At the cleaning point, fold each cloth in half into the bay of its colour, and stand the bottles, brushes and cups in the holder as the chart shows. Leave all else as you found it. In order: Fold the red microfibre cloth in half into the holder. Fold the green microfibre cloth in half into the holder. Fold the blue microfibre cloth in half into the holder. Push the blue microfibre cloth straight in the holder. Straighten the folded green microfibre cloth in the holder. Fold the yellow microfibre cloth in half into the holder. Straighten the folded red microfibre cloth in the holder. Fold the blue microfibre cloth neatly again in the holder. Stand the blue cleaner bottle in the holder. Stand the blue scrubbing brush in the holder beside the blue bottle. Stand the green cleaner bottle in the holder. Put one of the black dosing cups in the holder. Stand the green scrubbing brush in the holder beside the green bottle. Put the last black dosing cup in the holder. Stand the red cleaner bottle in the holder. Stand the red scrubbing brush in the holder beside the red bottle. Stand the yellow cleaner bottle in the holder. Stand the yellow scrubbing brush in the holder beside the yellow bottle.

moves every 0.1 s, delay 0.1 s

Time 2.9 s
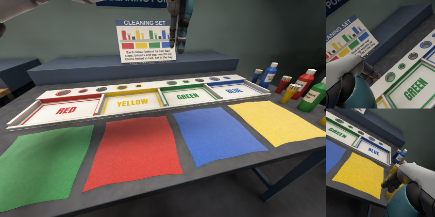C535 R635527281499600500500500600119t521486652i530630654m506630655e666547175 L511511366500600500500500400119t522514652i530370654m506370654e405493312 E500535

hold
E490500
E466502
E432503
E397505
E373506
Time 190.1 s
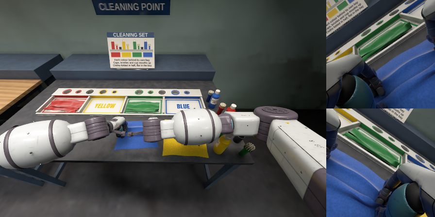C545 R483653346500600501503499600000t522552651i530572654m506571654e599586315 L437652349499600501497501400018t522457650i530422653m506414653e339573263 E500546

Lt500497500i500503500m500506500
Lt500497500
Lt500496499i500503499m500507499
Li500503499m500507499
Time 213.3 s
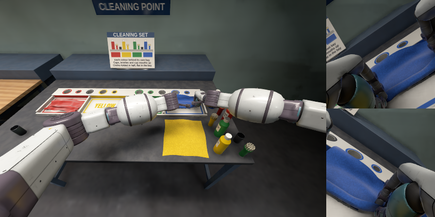C545 R559649404500598520501480598000t522552651i529572655m506569654e640562292 L513648400500598520499520402000t522445651i530433654m506433654e406593317 E500546

R500502488501500500500 L500502487e496503496
R500503489 L500504487
R500502492 L500502491
R500502494 L500502494
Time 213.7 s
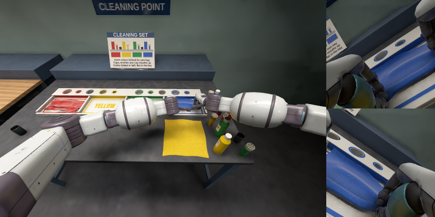C545 R559650399500598521501479598000t522552651i529572655m506569654e642563290 L513649395500598521499521402000t522445651i530433654m506433654e405595315 E500546

R500501497500500500500
hold
hold
L500500500501500500500
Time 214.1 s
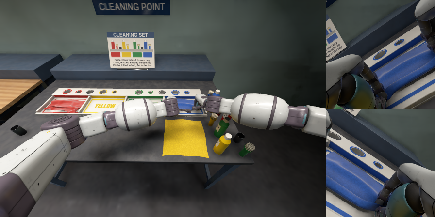C545 R559650398500598521501479598000t522552651i529572655m506569654e643563289 L513650394500598521499521402000t522445651i530433654m506434654e404595314 E500546

hold
L500500500
hold
Rt501512496i500488496m501495498 Lt501490496i500510497m500503498
Rt500502499i500494498m500499499 Lt500499500i500504499m500500499
Rt499493502i501500500m500503501 Lt499509502i500497501m500495501
Rt499493502m500502501 Lt500508502i499498500m500497501
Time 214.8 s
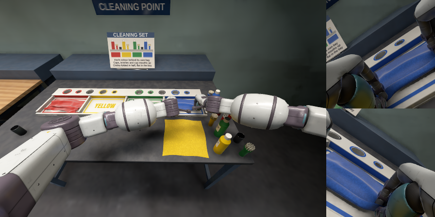C545 R559650398500598521501479598000t522551652i529571655m506569654e642563289 L513649394500598522499522402000t522446651i530433654m506433653e404596314 E500546

R500501499501500500500t499489502i500505500m500506501 Lt500510501i500495500m500494501
Rt500496500i500501500m500501500 Lt500503500i500498500m500499500
Rt500496500i500504500m500504500 Lt500504500i500496500m500496500
Rt500498500i500501500m500500499 L501500500500499500500i500498500m500499500
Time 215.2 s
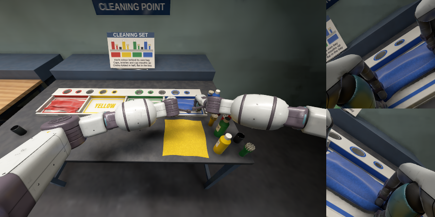C545 R559650398500598522501478598011t521543653i530574654m506574655e643564289 L513649394500598522499522402005t521454653i530429654m506428654e404596314 E500546

R500500499t500495500i500504500m500504500 Lt500508501i500495500m500495500
Rt501492500i500506500m500506500 Lt500510501i500495500m500496500
Rt501491500i500505500 L500500499t500511501
Rt501492500m500503500 Lt500511501
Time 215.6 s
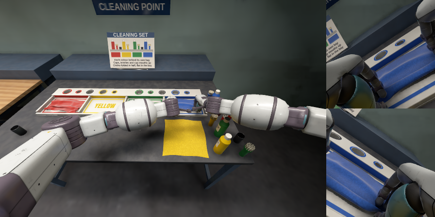C545 R559650397500598522501478598015t521541653i530576654m506576654e643564288 L513649394500598522499522402010t521456652i530426654m506425654e405596314 E500546

Rt500493501 Lt500511501
Lt500512502
hold
Lt499513503
hold
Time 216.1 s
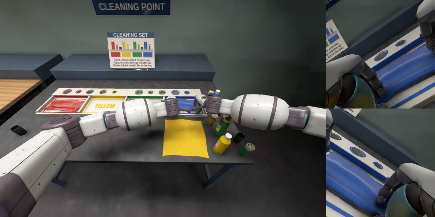C545 R559650397500598522501478598025t522535653i530580654m506580654e643564288 L513649394500598522500522402015t522458651i530423654m506423654e405596315 E500546

Rt500497501 Lt499514503
Lt499514503
R500501498 L500501497
R501499495 L500499495t499515503
R501495492t499497501 L500495493t499515503
R502490489t499498501 L500490491t499515503
R502486488499500500500t500501500 L500485490499501500500t498516503
